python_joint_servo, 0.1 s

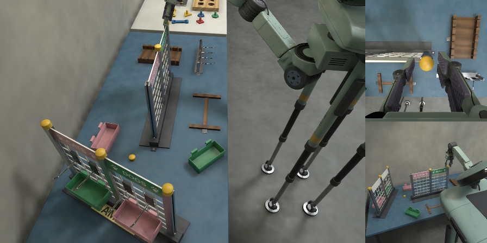R joints 50 117 -74 54 -78 103 9, 835 -196 371, 26 0 -97, 1 -100 0, 44. Torso joints 586. Base. Camera 627 915 931, 8 -66 -75, -99 -12 0
arm.servo_j([0.876, 2.036, -1.293, 0.937, -1.369, 1.795, 0.163])
arm.gripper.move(0.044)
torso.move(0.586)
base.move(0.000, 0.000, 0.000)

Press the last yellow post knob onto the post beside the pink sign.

arm.servo_j([0.876, 2.039, -1.291, 0.935, -1.368, 1.798, 0.161])
